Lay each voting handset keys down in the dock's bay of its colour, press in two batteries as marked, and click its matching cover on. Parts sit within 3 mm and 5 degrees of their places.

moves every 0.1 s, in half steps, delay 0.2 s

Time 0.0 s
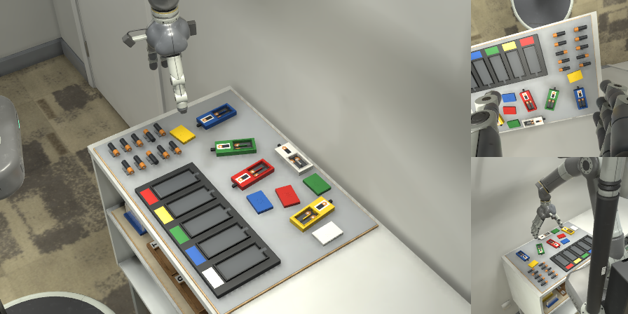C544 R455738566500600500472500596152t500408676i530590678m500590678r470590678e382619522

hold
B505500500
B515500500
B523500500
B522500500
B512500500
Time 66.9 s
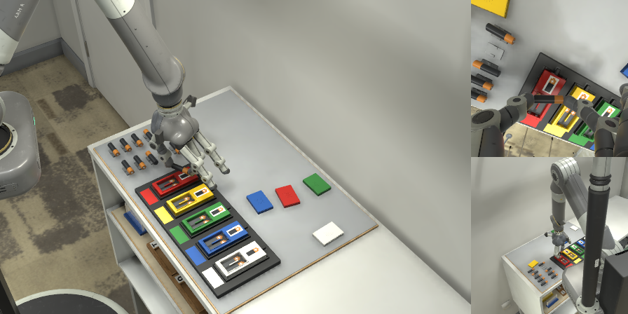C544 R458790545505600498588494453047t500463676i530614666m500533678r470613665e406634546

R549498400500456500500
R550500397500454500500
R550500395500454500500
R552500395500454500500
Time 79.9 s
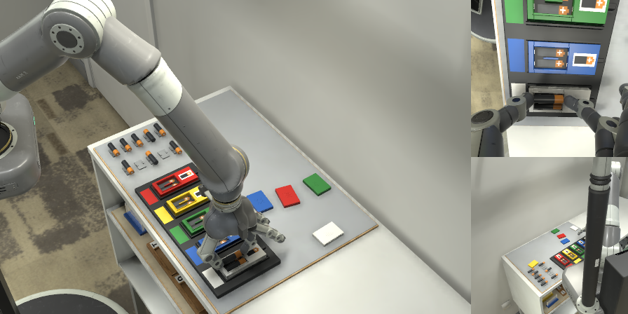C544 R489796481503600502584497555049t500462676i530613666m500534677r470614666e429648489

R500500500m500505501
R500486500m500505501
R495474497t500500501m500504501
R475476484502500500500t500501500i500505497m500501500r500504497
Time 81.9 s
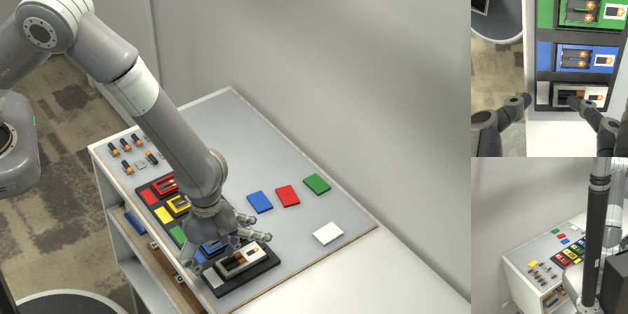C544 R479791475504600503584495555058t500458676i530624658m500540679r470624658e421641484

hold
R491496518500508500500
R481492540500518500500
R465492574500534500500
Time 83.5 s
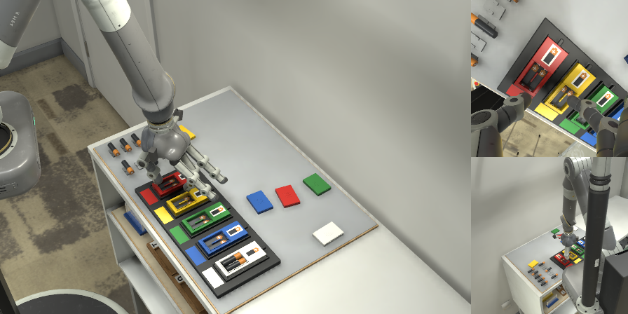C544 R451790536505600498591494459058t500458676i530623659m500540679r470624658e408630534

R451508600500546502500
R452518602502546502500
R462526582502538500500
R477532549500524500500
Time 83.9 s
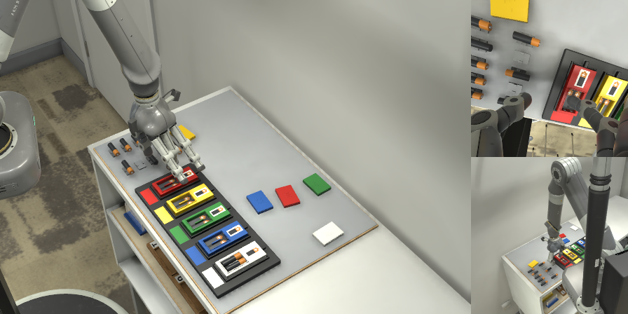C544 R440790559504600496571494430058t500458676i530623659m500540679r470624658e400631548

R490528522500512500500
R497516507
R498504502502500500500
hold
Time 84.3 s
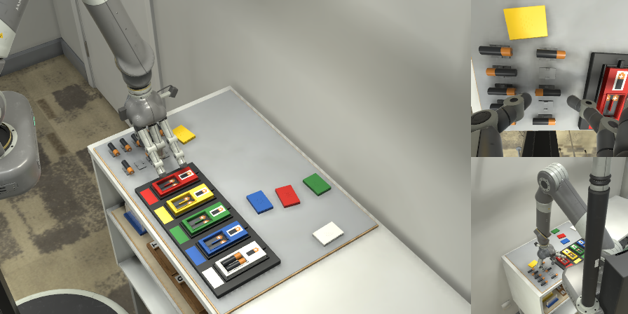C544 R435797571503600495554494416058t500458676i530623659m500540679r470624658e398636560

hold
hold
R500516498
R499530496
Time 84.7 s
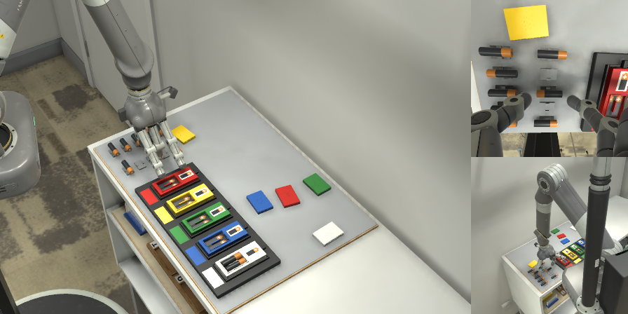C544 R434797572503600495554494416058t500458676i530623659m500540679r470624658e398637560

R500526498
R500514500t500504500i500502498m500495499
Rt500505500m500494500
R500502500t500505500
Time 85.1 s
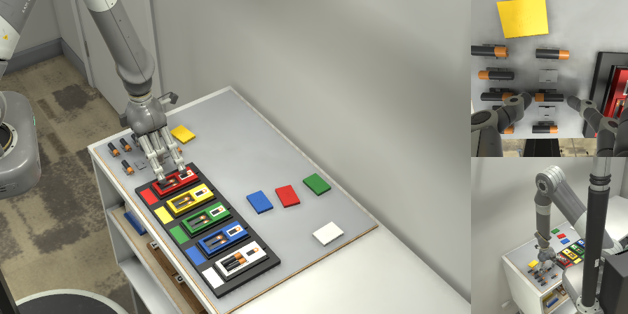C544 R434802572503600495554495416058t500458676i530623659m500540679r470624658e401640562

Rt500505500m500495500
Rt500505500m500494500
Rt500501500m500498500
Rt500502499i500501499m500495498r500499501
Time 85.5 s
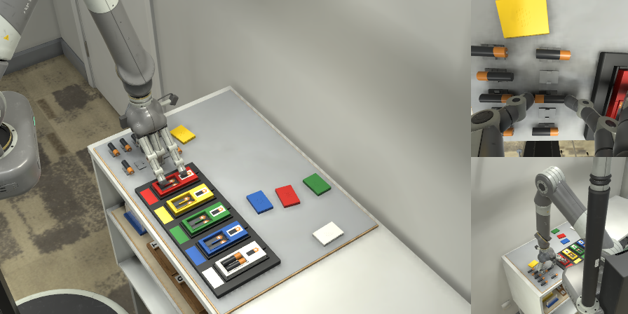C544 R434803572503600496554495416048t500463676i530622660m500534679r470624658e402640562

Ri500499501m500495498r500497502
R500498500t500504499i500498502m500494498r500496503
R500490500i500498502m500495499r500496503
R500480498r500494505
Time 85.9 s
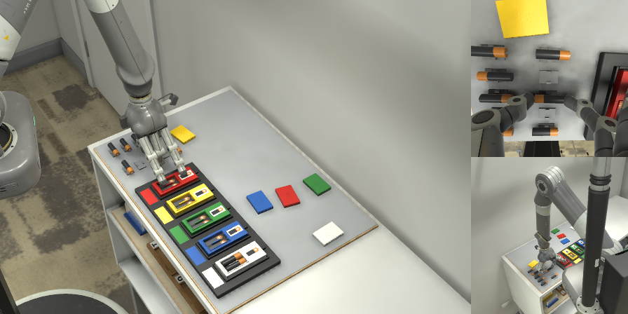C544 R434803572503600496554495416047t500463676i530621660m500533678r470622659e402640562

R500474498
R500472500i500499501r500495504
R500482500
R500492500
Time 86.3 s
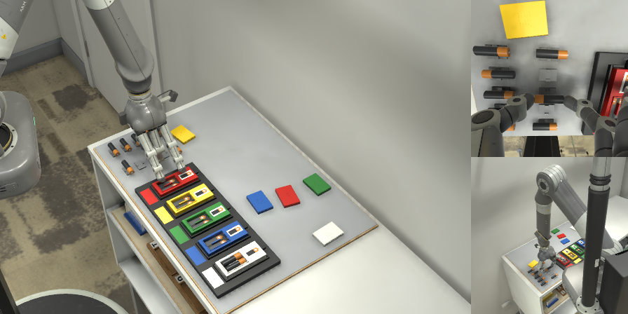C544 R434799571503600496554495416046t500463676i530618663m500533678r470616664e399637561

R500496500
hold
hold
hold
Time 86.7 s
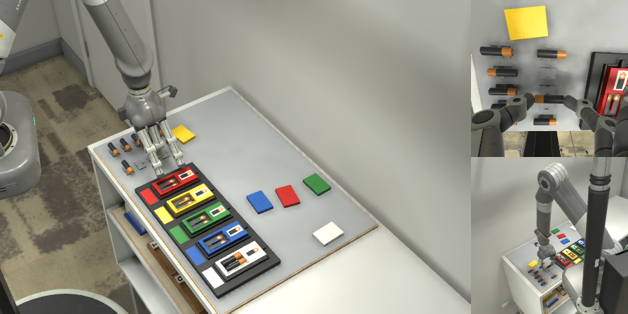C544 R434796572503600496554495416046t500463676i530618663m500533678r470614666e397636560

R506486489500506500500
R515472473500514500500
R536470441500532500500
R555478411500550500500
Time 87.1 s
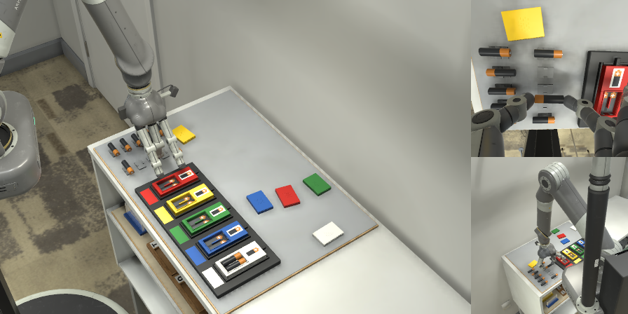C544 R435794570503600495552494414046t500463676i530618663m500533678r470614666e397635559

R563488399500560502500
R566496394500562500500
R566500392500560500500
R564500393498560500500
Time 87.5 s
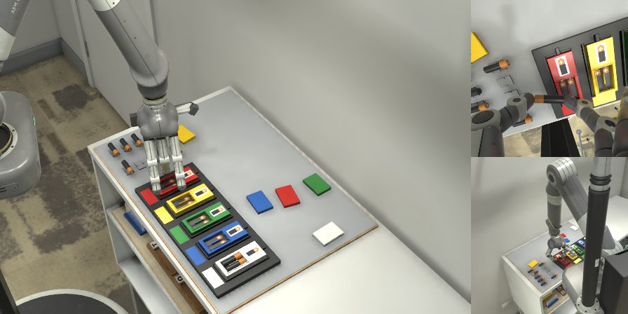C544 R447790550501600495515495401046t500463676i530618663m500533678r470614666e401632550

R564500393498562498500
R564500395500562498500e548520465
R564500395500560500500e552524462
R566500392498560500500
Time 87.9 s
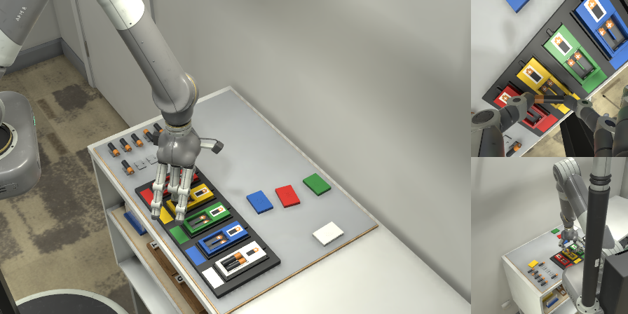C544 R461790526498600495467495406046t500463676i530618663m500533678r470614666e411636543

R564502395498560498500
R559504402500556498500
R545512425500542498500
R528518452500526498500
